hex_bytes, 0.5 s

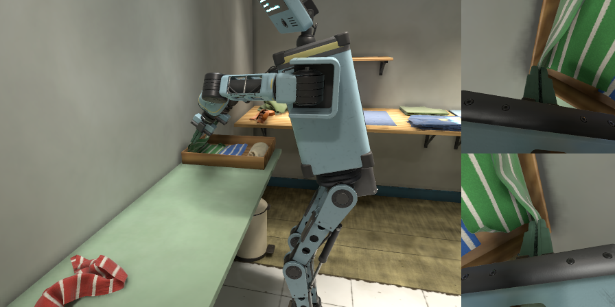R -123 444 1726, -54 83 15, -79 -56 25, 2. L -190 443 1515, -55 82 16, 79 57 -24, 2. Base. Camera 548, -1 32 95, 100 3 0

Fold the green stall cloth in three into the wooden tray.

93263A8169087FC807FA48029A87C4728800806F91800800800
